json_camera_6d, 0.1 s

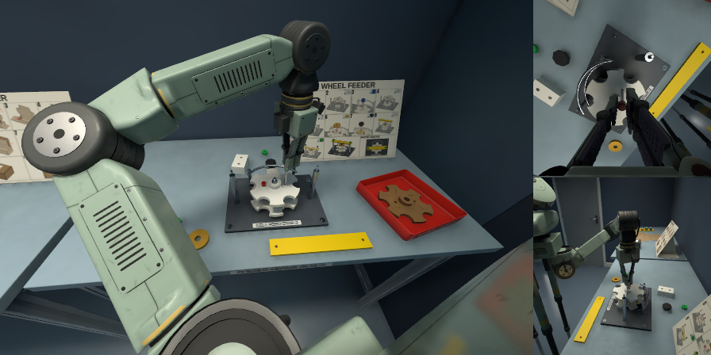R 61 -45 473, -1 73 69, 57 57 -60, 13. Base. Head -25 43. Camera 462, 0 -73 -69
{"arm": {"position": [0.061, -0.045, 0.473], "rotation": [0.824, -0.385, 0.416, 0.566, 0.568, -0.597], "gripper": 0.013}, "base": [0.000, 0.000, 0.000], "head": [-0.440, 0.758]}

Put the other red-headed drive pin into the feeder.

{"arm": {"position": [0.060, -0.042, 0.476], "rotation": [0.824, -0.386, 0.415, 0.566, 0.568, -0.597], "gripper": 0.000}, "base": [0.000, 0.000, 0.000], "head": [-0.440, 0.758]}
